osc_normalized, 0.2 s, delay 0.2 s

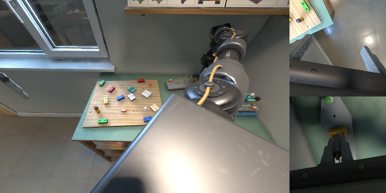R 165 -867 135, 4 1 -100, -71 70 -2, 13. L 518 56 411, 0 0 -100, 0 100 0, 110. Base. Head -52 50. Camera 97 -61 662, 39 -50 -77, -79 -62 0

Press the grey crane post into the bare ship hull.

[-0.045, -0.042, -0.084, 0.000, 0.000, 0.000, 0.87, 0.000, 0.000, 0.000, 0.000, 0.000, 0.000, -1.00, 0.000, 0.000, 0.000, 0.000, 0.000]
